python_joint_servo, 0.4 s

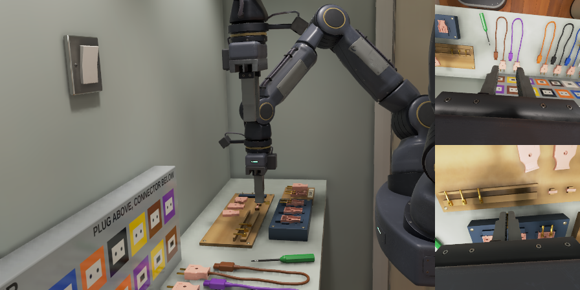R joints -17 45 8 98 -32 50 46, 458 -46 73, 0 0 -100, 0 -100 0, 2. L joints -15 7 -9 87 -19 88 7, 413 270 326, -1 0 -100, 0 100 0, 30. Torso joints 515. Base. Camera 269 1054 417, 25 -95 -18, -97 -25 -5
right.servo_j([-0.289, 0.778, 0.139, 1.708, -0.557, 0.879, 0.802])
right.gripper.move(0.002)
left.servo_j([-0.259, 0.128, -0.164, 1.526, -0.324, 1.531, 0.116])
left.gripper.move(0.030)
torso.move(0.515)
base.move(0.000, 0.000, 0.000)

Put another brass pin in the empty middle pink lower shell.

right.servo_j([-0.280, 0.679, 0.113, 1.914, -0.581, 0.776, 0.839])
right.gripper.move(0.000)
left.servo_j([-0.259, 0.130, -0.164, 1.524, -0.324, 1.530, 0.116])
